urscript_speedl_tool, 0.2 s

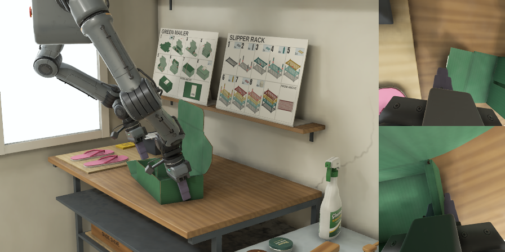R -18 673 1857, 27 96 11, 38 0 -93, 13. L -187 651 2263, 36 93 -6, 38 -20 -90, 0. Base. Camera 695, 0 23 97, 100 0 0

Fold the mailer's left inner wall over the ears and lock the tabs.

speedl(in_tool([0.000, 0.000, 0.000, 0.00, 0.00, 0.00]), a=5) # right
rq_move(255) # right
speedl(in_tool([0.016, 0.052, -0.050, -0.56, 0.01, -0.20]), a=5) # left
rq_move(255) # left
set_base([0.000, 0.000, 0.00])
